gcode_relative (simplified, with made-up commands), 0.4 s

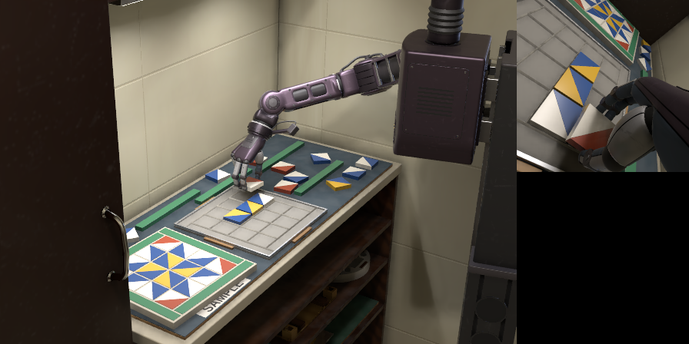R 500 -177 57, 0 1 -100, 37 93 0, 43, tips 13 11 105, 21 66 105, 5 66 105, -9 36 47, -18 35 42. Base. Camera -79 1511 933, 28 -86 -43, -95 -32 1

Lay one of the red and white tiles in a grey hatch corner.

G91 G1 X9.9 Y4.4 Z-14.9 A0.1 B0.0 C4.9 S27.9
